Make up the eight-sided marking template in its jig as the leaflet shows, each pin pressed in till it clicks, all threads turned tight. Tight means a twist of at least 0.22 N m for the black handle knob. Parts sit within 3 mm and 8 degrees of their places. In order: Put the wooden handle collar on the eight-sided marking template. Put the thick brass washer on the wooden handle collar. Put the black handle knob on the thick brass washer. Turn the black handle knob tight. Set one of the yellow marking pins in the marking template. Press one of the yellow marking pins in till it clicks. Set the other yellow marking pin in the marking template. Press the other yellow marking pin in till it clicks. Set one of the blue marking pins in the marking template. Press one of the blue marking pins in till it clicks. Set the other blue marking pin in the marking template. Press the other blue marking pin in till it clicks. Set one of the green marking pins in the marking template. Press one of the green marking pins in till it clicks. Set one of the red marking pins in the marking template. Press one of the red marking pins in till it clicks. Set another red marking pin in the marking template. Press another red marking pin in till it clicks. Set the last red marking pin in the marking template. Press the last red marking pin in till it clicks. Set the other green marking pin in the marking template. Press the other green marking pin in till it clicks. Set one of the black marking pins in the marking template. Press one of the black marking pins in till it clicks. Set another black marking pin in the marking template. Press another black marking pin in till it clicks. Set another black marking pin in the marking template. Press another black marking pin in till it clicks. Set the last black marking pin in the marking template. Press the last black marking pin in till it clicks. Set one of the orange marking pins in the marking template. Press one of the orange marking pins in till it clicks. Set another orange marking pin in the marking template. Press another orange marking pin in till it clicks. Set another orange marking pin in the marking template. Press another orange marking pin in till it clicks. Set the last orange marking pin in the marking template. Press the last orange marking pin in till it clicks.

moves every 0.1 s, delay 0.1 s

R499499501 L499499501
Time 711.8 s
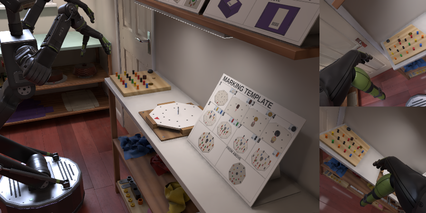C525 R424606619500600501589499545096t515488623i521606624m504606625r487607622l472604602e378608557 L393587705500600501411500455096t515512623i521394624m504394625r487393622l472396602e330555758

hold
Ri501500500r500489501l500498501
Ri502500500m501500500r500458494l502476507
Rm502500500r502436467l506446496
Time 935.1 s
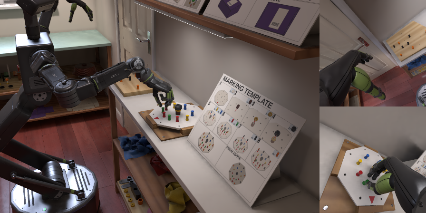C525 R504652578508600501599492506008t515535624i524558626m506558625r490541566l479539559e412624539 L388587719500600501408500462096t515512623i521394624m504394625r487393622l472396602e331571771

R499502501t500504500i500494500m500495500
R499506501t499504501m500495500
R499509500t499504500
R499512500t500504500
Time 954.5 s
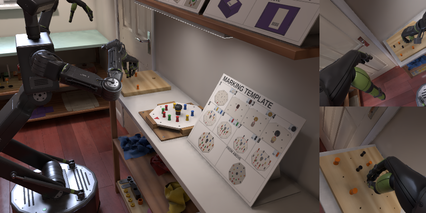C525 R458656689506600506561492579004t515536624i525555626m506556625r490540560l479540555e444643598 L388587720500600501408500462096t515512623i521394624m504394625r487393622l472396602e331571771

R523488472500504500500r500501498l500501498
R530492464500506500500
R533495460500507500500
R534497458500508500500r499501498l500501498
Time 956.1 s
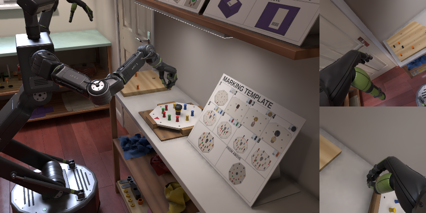C525 R512649626507600503592492538004t515536624i524554626m506556625r490543556l478542551e437634567 L388587720500600501408500462096t515512623i521394624m504394625r487393622l472396602e331571771

R534498460500509500500
R534499460500509500500t502513495
R533500461499508499500
R530502465499506499500
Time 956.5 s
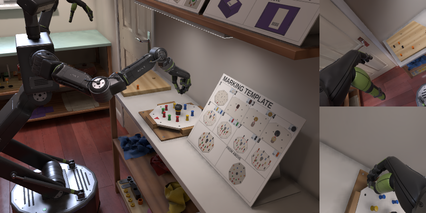C525 R528650608507600502597493525004t515536624i524554626m506556625r490543556l478542551e438631569 L388587720500600501408500462096t515512623i521394624m504394625r487393622l472396602e331571771

R526503470500504499500
R517507481500503499500
R508509491
R502506497
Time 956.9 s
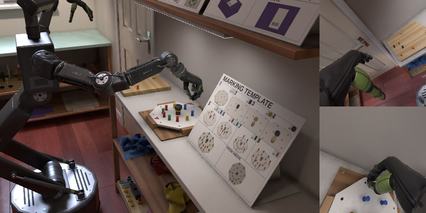C525 R539652595508600502598492518004t515536624i524554626m506556625r490543556l478542551e441628574 L388587719500600501408500462096t515512623i521394624m504394625r487393622l472396602e331571771

hold
hold
hold
hold
hold
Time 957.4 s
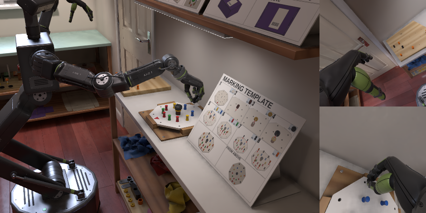C525 R540654594508600501598492517004t515536624i524554626m506556625r490543556l478542551e441629574 L388587720500600501408500462096t515512623i521394624m504394625r487393622l472396602e331571771

R498498502
hold
hold
hold
R499501500t502517494i498490496m499491495
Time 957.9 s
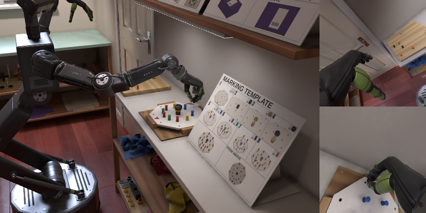C525 R540654595508600501598492517004t515536624i524554626m506556625r490543556l478542551e441629574 L388587720500600501408500462096t515512623i521394624m504394625r487393622l472396602e331571771

R499504499t502518493
R499506499
R499506500
R499507501
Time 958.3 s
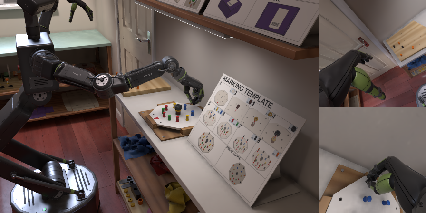C525 R540656594508600501598492517003t515537623i524554626m505556625r490543556l478542551e441630574 L388587719500600501408500462096t515512623i521394624m504394625r487393622l472396602e331571771

R499508501
R498509500
R499511500
R499508499
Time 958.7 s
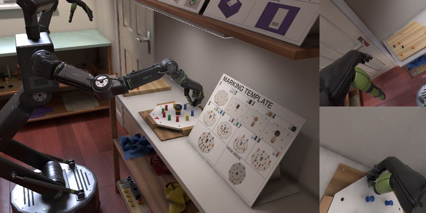C525 R540659595509600502598491517002t515538623i524554625m505556625r490543556l478542551e441631574 L388587720500600501408500462096t515512623i521394624m504394625r487393622l472396602e331571771

hold
hold
hold
R500503500t501508497i499495498m500495498
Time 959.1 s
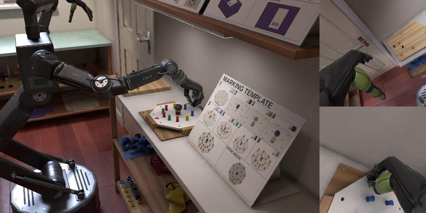C525 R540659595509600502598491517002t515538623i524554625m505556624r490543556l478542551e440632573 L387587720500600501408500462096t515512623i521394624m504394625r487393622l472396602e331571771

R499499501t499500500i500499500m500499500
R499497501t500498500i500502500m500502500
R500494500t500496500i500505500m500504500
R501485500m500504500
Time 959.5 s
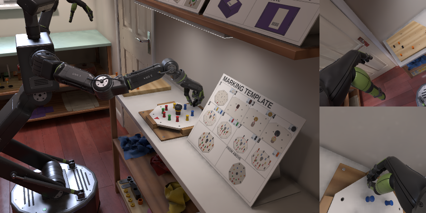C525 R540658595508600501598492517006t515535623i525555626m505557625r490543556l478542551e441631574 L388587720500600501408500462096t515512623i521394624m504394625r487393622l472396602e331571771

R501477499
R500482500
Ri499504500m500501500r500498502l500499502
R499498501t500499501m501501500r500499504l500499503
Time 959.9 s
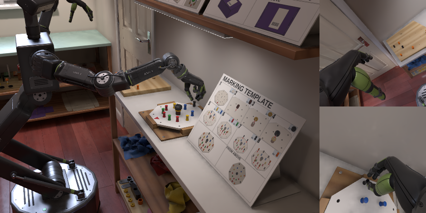C525 R540652595508600502598492517011t515533623i525559625m505561625r490543556l478542551e442628575 L388587720500600501408500462096t515512623i521394624m504394625r487393622l472396602e331571771

R499498500m501501500r500497505l501498506
R499498500t500502501i500495500m501496500r500499509l501498507
Rt500504500i500495500r500499507
Rt500505500i500494500m500496500
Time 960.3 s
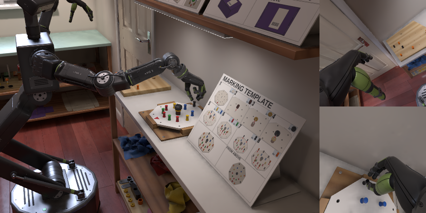C525 R540652594508600501598492517012t515533624i524560626m506560625r490540563l479539558e442628575 L388587719500600501408500462096t515512623i521394624m504394625r487393622l472396602e331571771

R500499501t500505500i500494500m500495500l500500501
Rt500504500i500494500
Rt500504500i500495499m500495500
R498498500t500504500m500496500
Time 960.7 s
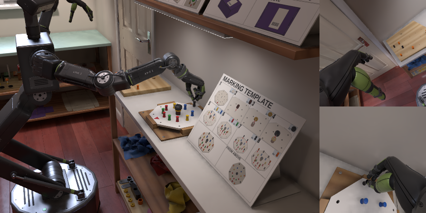C525 R541652595508600501598492517000t515539624i524553626m506554625r490540566l479539559e442628576 L388587720500600501408500462096t515512623i521394624m504394625r487393622l472396602e331571771

Rt500504500i500498500
Rt500503499i499498500m500499499r500500499
R499501500t500504498i499497499m500498499r500500497l500500498e498498497
R499504500l501500497
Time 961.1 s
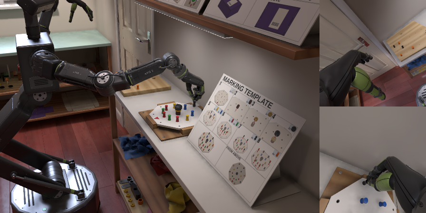C525 R541652595508600502598492517000t515541624i524551626m506552625r490540566l479539559e442628576 L388587719500600501408500462096t515512623i521394624m504394625r487393622l472396602e331571771

R499508500t501504499r500500497
R499511499r500501498l501501498
R499517498r500501498
R500522497l500501499
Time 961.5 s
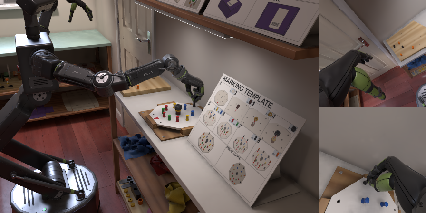C525 R540654595509600502598491517000t515543624i524551625m507551625r490541562l479540556e442628575 L387587720500600501408500462096t515512623i521394624m504394625r487393622l472396602e331571771

R501519497i499497499l500500499
Ri499496499
hold
hold
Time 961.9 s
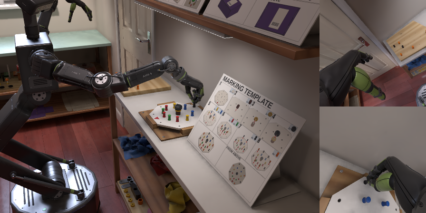C525 R540655594510599502598490517000t515542624i524550625m507551624r490541561l479540555e441629574 L387587720500600501408500462096t515512623i521394624m504394625r487393622l472396602e331571771

R501504500t500502499i499498499m500499500
R500491502t500495500i500505501m500505501r500500502l500500502
R495484509499499501500t500489501i501513501m500512501l500499504
R486482517500497500500t500487500i502516501m500513500l500499504
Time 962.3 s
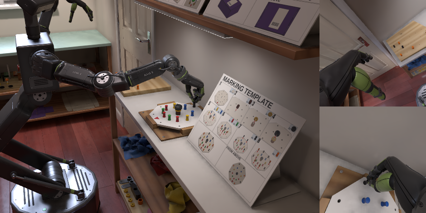C525 R540653595508600501598492518000t515540624i524552626m507553625r490541562l479540556e442628575 L388587720499600501408500462096t515512623i521394624m504394625r487393622l472396602e331571771

R474487527500496500500i500511499m500510500r500500502
R467491536500494500500t500495500i499505499
R464496542500492500500r500500502
R464499544501492500500
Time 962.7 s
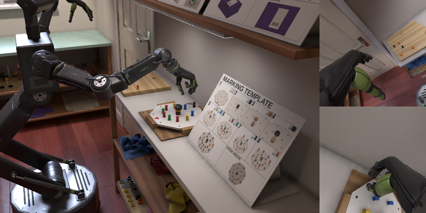C525 R530649608508600501596492525022t515528624i524565625m507565625r490541564l479539559e439630571 L388587719500600501408500462096t515512623i521394624m504394625r487393622l472396602e331571771

R463500544501491500500r500499501e496506494
R463500544500490501500
R463500544500489501500
R463500544501488500500
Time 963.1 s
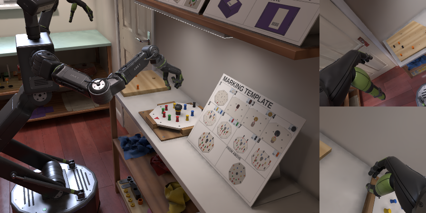C525 R514650626508600502592492538022t515528624i524565625m507566625r490540566l479539559e437633568 L388587720500600501408500462096t515512623i521394624m504394625r487393622l472396602e331571771

R463500543501488500500
R463500543500488501500
R463500543500488501500
R464500543500488500500
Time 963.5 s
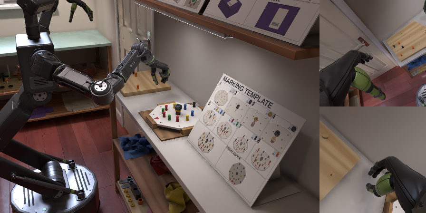C525 R499650645507600504584492554022t515528624i524565625m507566625r490540566l479539559e438636571 L388587720500600501408500462096t515512623i521394624m504394625r487393622l472396602e331571771

R464500543500488500500e506503516
R463500543501489500500
R463500543501489500500
R464501543500489501500
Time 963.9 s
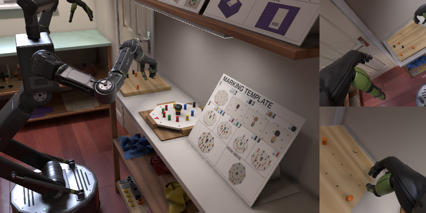C525 R483651664507600505574491567022t515528624i524565625m507566625r490540566l479539559e441638579 L388587720500600501408500462096t515512623i521394624m504394625r487393622l472396602e331571771

R464500543500490501500
R463500543500490500500
R463501542500491500500
R464502541500492500500
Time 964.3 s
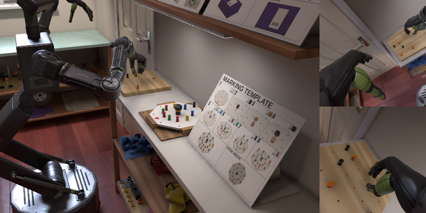C525 R468652683505600506563492578022t515528624i524565625m507566625r490540566l479539559e444640592 L388587720500600501408500462096t515512623i521394624m504394625r487393622l472396602e331571771

R466504539501493500500
R471506534501495500500
R480509523500497500500
R489510512500498500500
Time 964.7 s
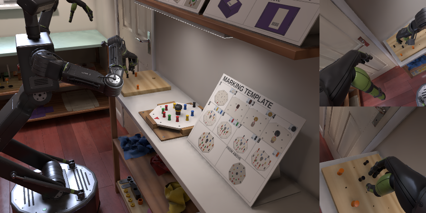C525 R455654699505600506555492583022t515528624i524565625m507566625r490540566l479539559e445642606 L388587720500600501408500462096t515512623i521394624m504394625r487393622l472396602e331571771

R495506504
R498501500
hold
hold
hold
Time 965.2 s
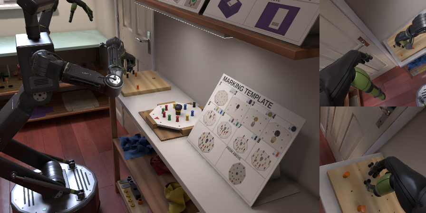C525 R453657701505600506554492584022t515528624i524565625m507566625r490540566l479539559e444644609 L388587720500600501408500462096t515512623i521394624m504394625r487393622l472396602e331571771

hold
R500500498
R500500497
Re501497497
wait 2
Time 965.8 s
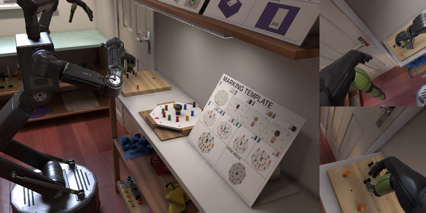C525 R453657701505600506554492584022t515528624i524565625m507566625r490540566l479539559e444643609 L388587720500600501408500462096t515512623i521394624m504394625r487393622l472396602e331571771

hold
R500505499t500505500i500496500m500495500
R500511499
R500512499t500505500i500495500m500495500
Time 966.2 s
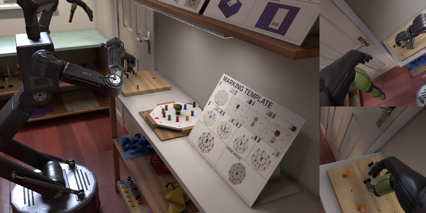C525 R453658701505600506554492584021t515529624i524565625m507565625r490540566l479539559e444643608 L388587720500600501408500462096t515512623i521394624m504394625r487393622l472396602e331571771

R500508499t500505500i500495500m500495500
R500504499t500504500i500495500m500495500
Rt500505500i500495500m500495500
Rt500500499i500499500m500495500
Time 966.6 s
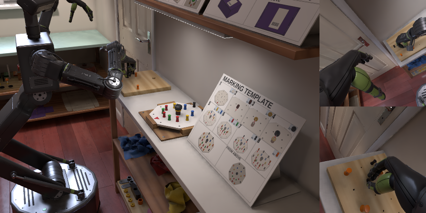C525 R453662701505600506554492584008t515535625i524559626m507558625r490540566l479539559e443646607 L388587720500600501408500462096t515512623i521394624m504394625r487393622l472396602e331571771

Rt500504499i499498499m500498499
Rt501509497i499496498m499497498r500500498l500500498
Rt501514496i499494498m499496497r500500497l501500497
R499497499t501511497i499495499m499497498
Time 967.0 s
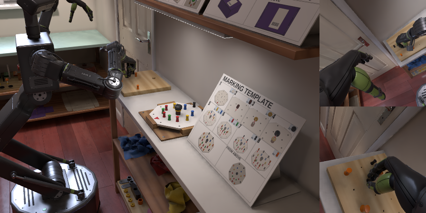C525 R453662701505600506554492584006t515536624i524557625m507556625r490540565l479539559e443646607 L388587720500600501408500462096t515512623i521394624m504394625r487393622l472396602e331571771

R499489499i499495498m500496498r500500497l501501497
R500479499i499494498r500500497
R501476496l500500498
R503478490500502500500t501510497r500500497l500500498
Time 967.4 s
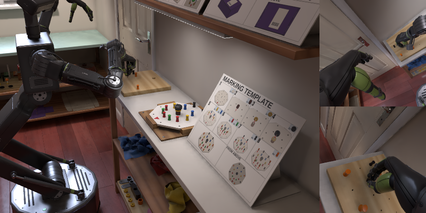C525 R453658701505600506554492584004t515537624i524557625m506556625r491540561l479540555e444644608 L388587720500600501408500462096t515512623i521394624m504394625r487393622l472396602e331571771

R509483478500504500500l500500498
R515488465500506500500t501511496i498493497r499501497l500501498
R519493455500507500500m500495498l500501498
R521495450500509500500
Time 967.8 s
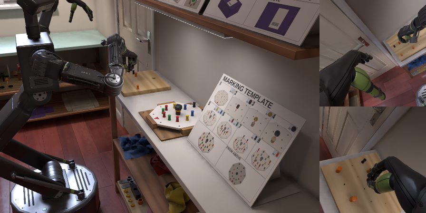C525 R457651692505600506559492580004t515537624i524557625m506556625r490540558l479540553e445640602 L388587720500600501408500462096t515512623i521394624m504394625r487393622l472396602e331571771

R522497449500511500500r500501499l500501499
R522498450500512500500t501512496l500501499
R521499451500512500500r500502499e489496458
R521498451500513500500e488493460
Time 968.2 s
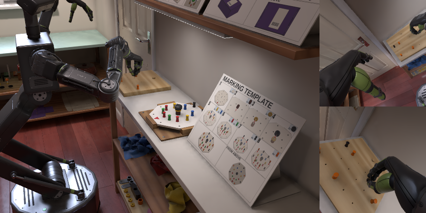C525 R467650671506600506571492570004t515537624i524557625m507555625r490541557l478541551e442640584 L388587720500600501408500462096t515512623i521394624m504394625r487393622l472396602e331571771

R522498450500514500500t501513496
R522499450499514500500i498492498
R521498450499513500500
R521499450500513500500
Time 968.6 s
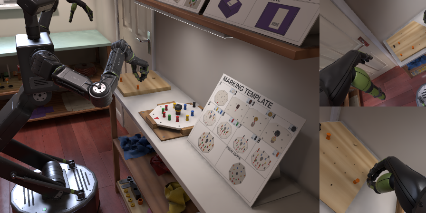C525 R476649649507600504583492555004t515538624i524557625m507556625r490543556l478542551e436638568 L388587720500600501408500462096t515512623i521394624m504394625r487393622l472396602e331571771

R522499451500514500500
R522499451499514500500
R522498451499512500500
R521499451500511500500
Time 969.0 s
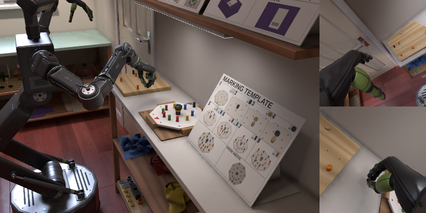C525 R486649628508600503592492537004t515537624i523557626m507556625r490543556l478542551e428634555 L388587720500600501408500462096t515512623i521394624m504394625r487393622l472396602e331571771

R521499451500511499500
R521500451499510499500
R520502456499508500500
R517505463500506500500e488490488
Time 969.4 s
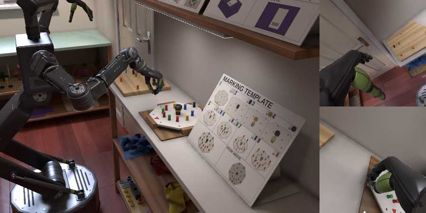C525 R496649606508600501597492522004t515537624i523557626m507556625r490543556l478542551e421630546 L388587719500600501408500462096t515512623i521394624m504394625r487393622l472396602e331571771

R511509475500504500500
R505509487
R501507496
hold
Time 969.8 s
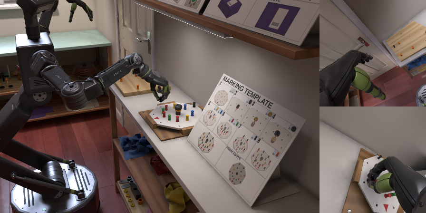C525 R501653594508600501598492516004t515537624i523557626m507556625r490543556l478542551e417628543 L388587719500600501408500462096t515512623i521394624m504394625r487393622l472396602e331571771

hold
hold
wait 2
R498499503
hold
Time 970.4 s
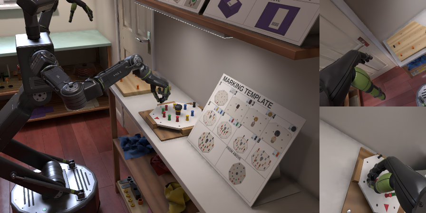C525 R501653594508600501598492516004t515537624i523557626m507556625r490543556l478542551e417628543 L388587719500600501408500462096t515512623i521394624m504394625r487393622l472396602e331571771

hold
hold
R500501501t502515494i498490496m499494497
R500503502t502518493i498489495m499493496
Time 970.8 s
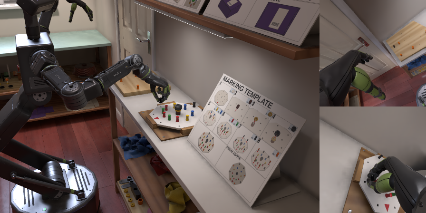C525 R501654595508600501598492516004t515537624i523557626m507556625r490543556l478542551e417628543 L388587719500600501408500462096t515512623i521394624m504394625r487393622l472396602e331571771

R499506502m499492496
R499506501
R499507499m500493497
R499507499
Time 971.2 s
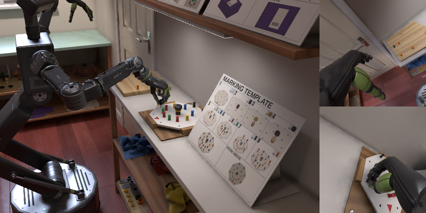C525 R501656595508600501598492516002t514538624i524557625m506554624r490543556l478542551e417628543 L388587719500600501408500462096t515512623i521394624m504394625r487393622l472396602e331571771

R499508500
R499510500
hold
R499506500
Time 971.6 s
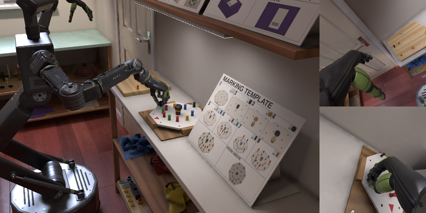C525 R501658595509600501598491516002t515538624i524557625m506554624r490543556l478542551e416628542 L387587719500600501408500462096t515512623i521394624m504394625r487393622l472396602e331571771

R499506500500500501500
hold
R500505500t502513495i498491497m500496498
R500502501t500504499i499497499m500499500
